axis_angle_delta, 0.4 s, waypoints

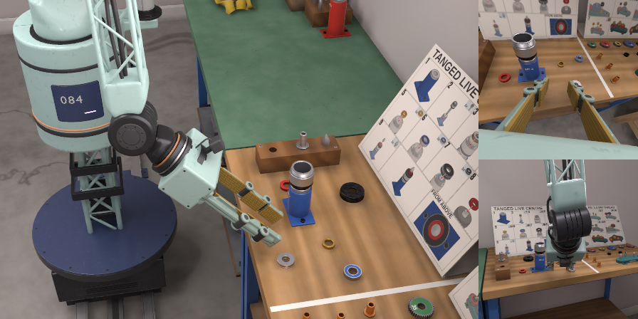R 740 385 45, 21 71 -67, 96 -29 0, 53. Camera 1600 154 940, -76 15 -63, 19 98 0

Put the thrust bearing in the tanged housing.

position: 2.5 -0.2 2.5; rotation: 0.20 -0.03 -0.98 4.7
